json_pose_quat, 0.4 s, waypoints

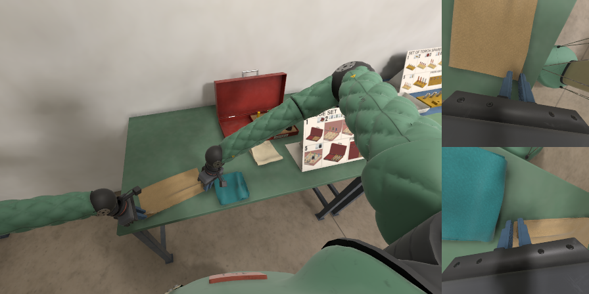R 563 -62 21, -6 23 -97, -51 83 23, 12. L 504 228 21, 8 -34 -94, -97 -23 0, 14. Base. Head -14 49. Camera 140 -16 794, 63 -16 -76, -25 -97 0
{"right": {"position": [0.563, -0.062, 0.021], "rotation": [0.003, -0.266, 0.957, 0.120], "gripper": 0.012}, "left": {"position": [0.504, 0.228, 0.021], "rotation": [0.109, 0.772, -0.611, 0.137], "gripper": 0.014}, "base": [0.000, 0.000, 0.000], "head": [-0.249, 0.849]}

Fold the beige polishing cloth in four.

{"right": {"position": [0.564, -0.076, 0.029], "rotation": [0.002, -0.267, 0.960, 0.087], "gripper": 0.015}, "left": {"position": [0.489, 0.232, 0.028], "rotation": [0.115, 0.770, -0.611, 0.147], "gripper": 0.017}, "base": [0.001, -0.001, 0.000], "head": [-0.250, 0.846]}
